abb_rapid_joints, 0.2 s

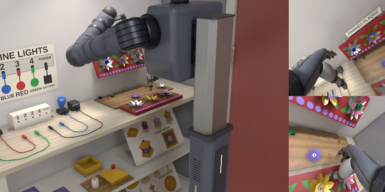R joints 26 46 -50 109 11 -85 87, 509 -280 76, 4 3 -100, 79 -61 2, 41, tips 15 8 125, 15 85 126, 6 44 74, -10 41 66, -22 39 59. L joints 68 8 -58 92 31 -101 59, 591 -17 314, 0 0 -100, -100 0 0, 96, tips 15 12 123, 21 -106 124, 4 -106 125, -13 -107 122, -28 -104 102. Torso joints 787. Base. Camera -789 971 683, 69 -64 -35, -69 -73 -2
T_ROB_R: MoveAbsJ [26.5,46.0,-49.8,109.2,11.4,-85.4,87.2], vmax, fine, tool0;
T_ROB_R: g_MoveTo 41.2;
T_ROB_R: Set_thumb [14.7,8.1,124.6];
T_ROB_R: Set_index [14.6,85.1,125.8];
T_ROB_R: Set_middle [6.1,43.6,73.7];
T_ROB_R: Set_ring [-10.2,40.5,65.5];
T_ROB_R: Set_little [-21.8,39.2,59.0];
T_ROB_L: MoveAbsJ [67.8,8.2,-57.5,91.8,30.5,-101.4,58.8], vmax, fine, tool0;
T_ROB_L: g_MoveTo 96.0;
T_ROB_L: Set_thumb [15.0,12.0,123.1];
T_ROB_L: Set_index [21.1,-105.6,124.2];
T_ROB_L: Set_middle [4.0,-106.2,125.3];
T_ROB_L: Set_ring [-12.6,-106.9,121.5];
T_ROB_L: Set_little [-28.1,-104.4,102.2];
Set_torso [787.2];
Set_base [0.0,0.0,0.0];

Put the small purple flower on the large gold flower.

T_ROB_R: MoveAbsJ [33.0,39.2,-54.0,102.2,11.3,-85.2,82.5], vmax, fine, tool0;
T_ROB_R: g_MoveTo 41.8;
T_ROB_R: Set_thumb [14.7,7.8,124.6];
T_ROB_R: Set_index [14.7,85.6,125.8];
T_ROB_R: Set_middle [6.1,43.7,73.1];
T_ROB_R: Set_ring [-10.3,40.7,65.1];
T_ROB_R: Set_little [-20.8,39.3,59.9];
T_ROB_L: MoveAbsJ [67.9,8.2,-57.5,91.8,30.6,-101.5,58.8], vmax, fine, tool0;
Set_torso [786.3];
